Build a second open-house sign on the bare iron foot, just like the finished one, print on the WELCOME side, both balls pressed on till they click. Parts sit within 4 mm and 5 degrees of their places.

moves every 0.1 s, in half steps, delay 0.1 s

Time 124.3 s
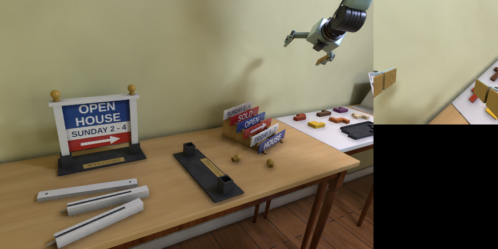C522 R647532577497549587588543479176e672378478

hold
B503500500
B510500500
B521500500
B532500500
B542499499
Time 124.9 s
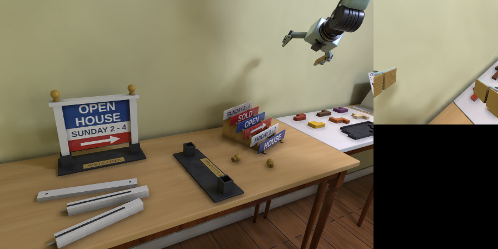C522 R643532575496549587588543479176e669378476

B550499499
B556500499
B561500499
B565499499
B567499499
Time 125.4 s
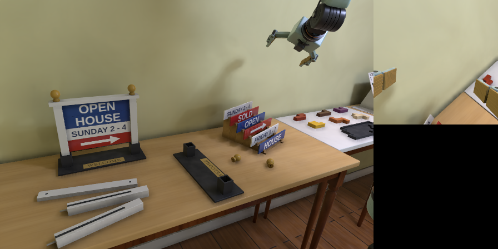C522 R615532562497549587588543479176e639378463

B567500499
B564500499
B561499499
B555500500
B548500500
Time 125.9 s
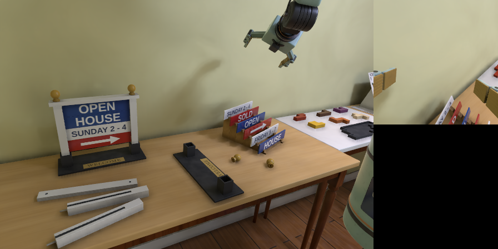C522 R588532550498549587588543478176e615378452

B540500500
B531500499
B520500499
B509500500
hold
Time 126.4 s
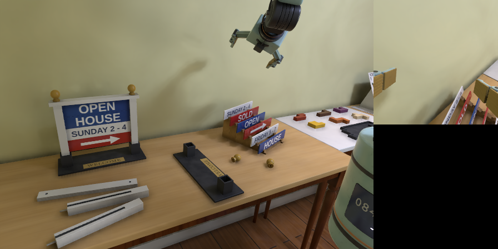C522 R573532542498549587588543478176e597378443

hold
hold
hold
hold
R500502500
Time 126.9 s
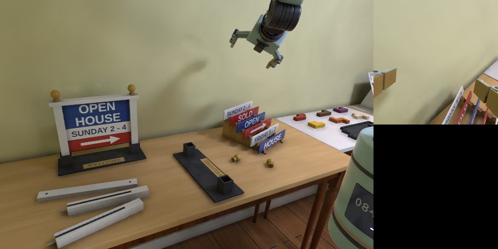C522 R573532543498549587588543478176e597378443

R500508500e500508500
R500520500e500520500
R500532500e502532499
R500540500e498542501
R500550500e494548507
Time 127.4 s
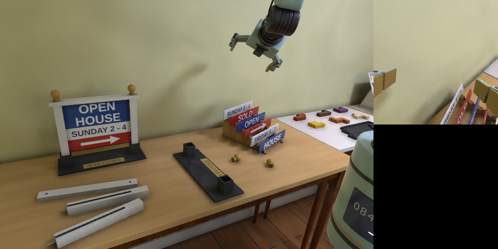C522 R573539543498549587588543478176e597384444

R500554500e492550508
R500552500e494550507
R500544500e498544501
R500542500e500542500
R500542500e501540497
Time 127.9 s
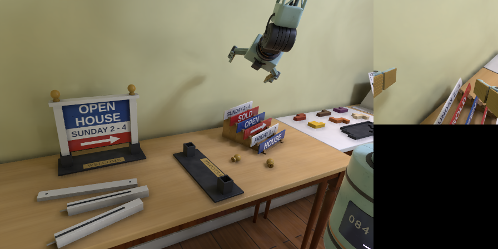C522 R573550543498549587588543478176e596394445

R500542500e501542497
R500544500e500544500
R500542500e501542497
R500542500e501542497
R500542500e501542497
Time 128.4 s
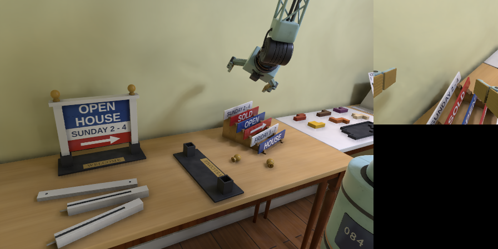C522 R573562543498549587588543478176e596407445

R500542500e502542499
R500540500e501540497
R500540500e502542499
R500542500e501542497
R500544500e502542499
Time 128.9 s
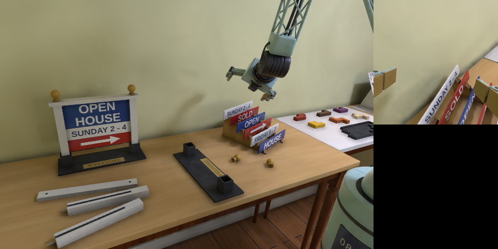C522 R573573543498549587588543478176e596418445

R500542500e503542497
R500536500e508538492
R500524500e510530487
R499514498e508516492
R500506500
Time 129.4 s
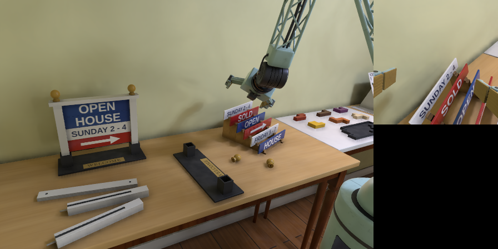C522 R573581543498549587588543479176e597426444

hold
hold
hold
R497500497500500500460
R483504481500500500460
R465506460500500500460
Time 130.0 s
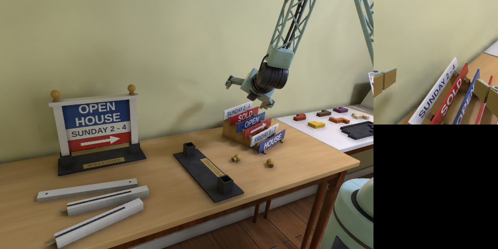C522 R573581542497549587588543478176e597427443

R444510437500500500460
R430512424500502500460
R426514419497504499460
R428516420494506496460
R430514419493508494460
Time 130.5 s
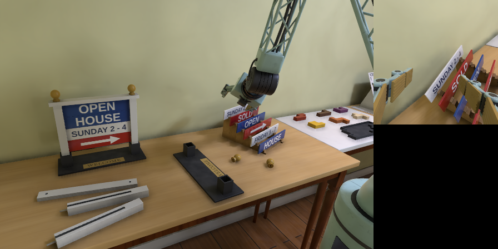C522 R557584525499549587587543476100e582429431

R426514419491510495461
R422514416489512496500
R420516410489512496500
R415516404489512494500
R411518401489514494500
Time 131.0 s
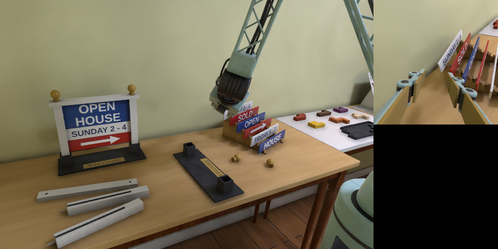C522 R538587503510554583586537465054e568432415

R412516403487514495500
R412518403487514495500
R412516403488514497500
R410518404489512496500
R413518405489512494500
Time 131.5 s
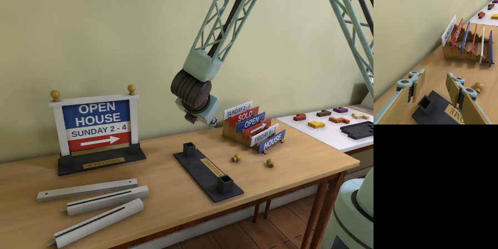C522 R517591480522560577583530452054e556437404

R412518403487514495500
R412518403487514495500
R412516403489514496500
R412518403489514496500
R412518403489514496500
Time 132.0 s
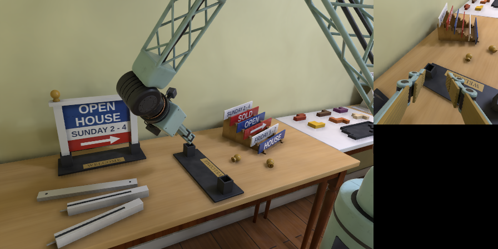C522 R495595454535565568578521440054e540448393

R413518405489514494500
R413518405489514494500
R413520405489514496500
R413520405489514496500
R413520405489514496500
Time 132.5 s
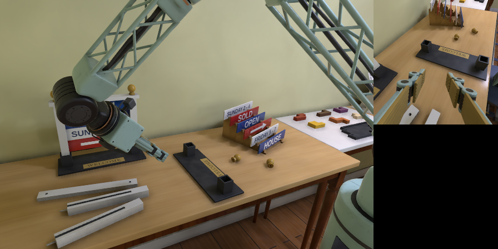C522 R473599429546568556570511429054e524465384

R411520406489512496500
R414520407489512496500
R413524405492512497500
R415524408494510496500
R420526410
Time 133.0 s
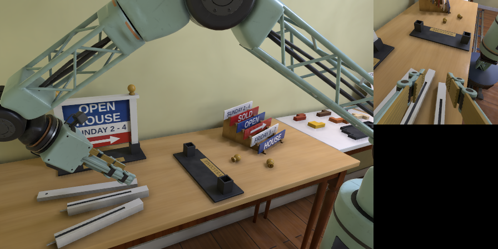C522 R450603404555570545561502421054e507488375

R429526422
R443526440
R458528459
R479532481
R491532495
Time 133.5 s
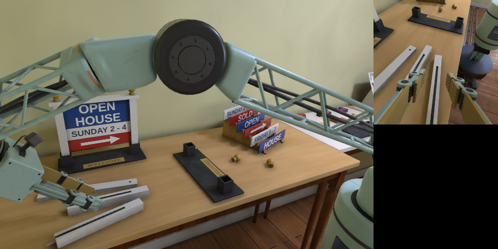C522 R433610384557570542560500420054e496515364

R499520503
R499508503
hold
hold
hold
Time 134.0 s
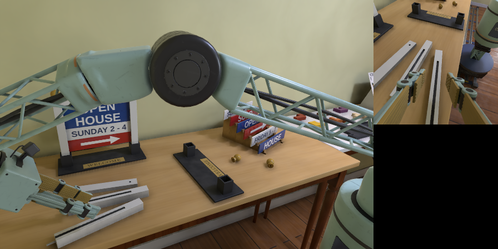C522 R433614384557570543560500420054e495516364

hold
hold
hold
R507522501
R514544503498500501500
R512558502
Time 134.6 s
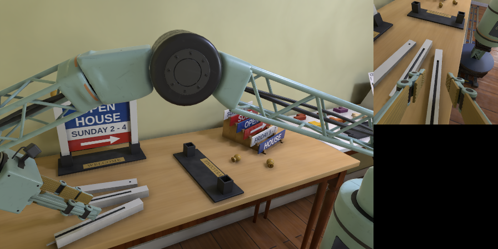C522 R434618385557571542560500420054e495516365

R506554499
R502548499
R500536500
R498520501
hold
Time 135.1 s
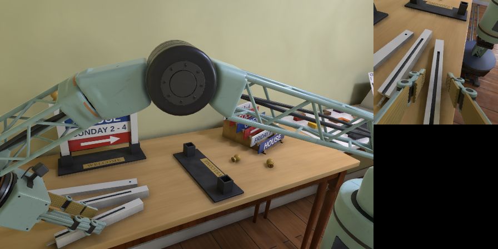C522 R435628385557571542560500420054e494520364

R500500500
hold
hold
hold
R500500500500500500460
R500500500500500500460
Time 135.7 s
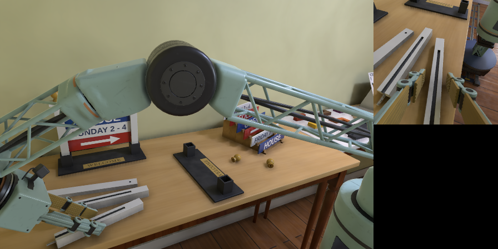C522 R435629385557571542560500420053e494521365

R500500500500500500460
R500500500500500500460
R500500500
hold
R500492500501500502500
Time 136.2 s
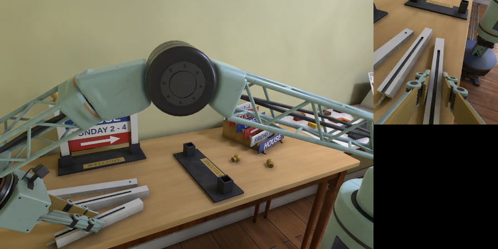C522 R435629385557571542560500420027e494521365

R500476500503502503500
R503462503510506509500
R506458508521512517500
R514450518530516524500
R521438528535518531500
